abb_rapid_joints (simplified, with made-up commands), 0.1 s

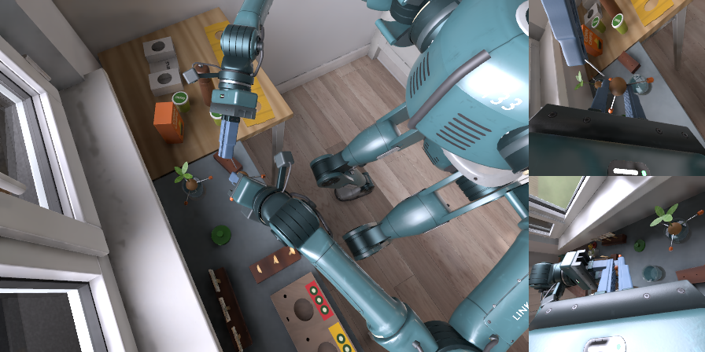R joints 78 57 -78 113 -92 38 -134, 512 -93 210, 45 71 -54, 34 -70 -63, 7. L joints 66 29 -67 100 -103 54 -68, 501 -45 152, 24 -72 -65, -65 37 -66, 27. Torso joints 246. Base. Camera 520 186 717, -11 -37 -92, -94 35 -2
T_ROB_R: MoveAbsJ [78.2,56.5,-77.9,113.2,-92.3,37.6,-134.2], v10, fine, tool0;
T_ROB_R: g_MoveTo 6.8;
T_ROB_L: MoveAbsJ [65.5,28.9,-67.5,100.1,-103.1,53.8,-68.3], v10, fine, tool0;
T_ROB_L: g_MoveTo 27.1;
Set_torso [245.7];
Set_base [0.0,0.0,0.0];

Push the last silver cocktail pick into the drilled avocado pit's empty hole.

T_ROB_R: MoveAbsJ [78.1,56.5,-78.0,113.2,-92.6,37.5,-134.1], v10, fine, tool0;
T_ROB_R: g_MoveTo 0.0;
T_ROB_L: g_MoveTo 0.4;
Set_base [-0.2,0.1,0.0];
